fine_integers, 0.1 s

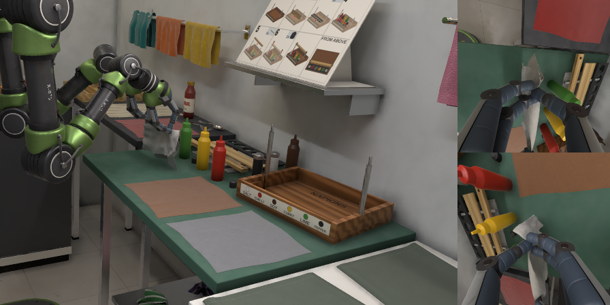R 491 -87 139, 34 0 -94, -94 0 -34, 0, tips 0 -11 142, 12 -3 145, -12 2 143. L 492 82 139, 33 0 -94, 94 0 33, 0, tips 0 5 141, 12 -7 142, -12 4 145. Base. Camera -183 -1454 532, 53 80 -28, 84 -53 10
49055,-8726,13912,-20280,20307,-3535,0,0,-1067,14212,1151,-297,14462,-1151,217,14293,49197,8186,13921,20423,20347,3558,0,0,497,14064,1151,-705,14228,-1151,384,14475,0,0,0

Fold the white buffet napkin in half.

49127,-8691,16949,-20272,20297,-3542,0,0,466,13480,1151,-1736,13612,-1151,-659,13838,49159,8180,16854,20427,20354,3560,0,0,-790,13369,1152,-144,14025,-1151,1728,13611,0,1,2
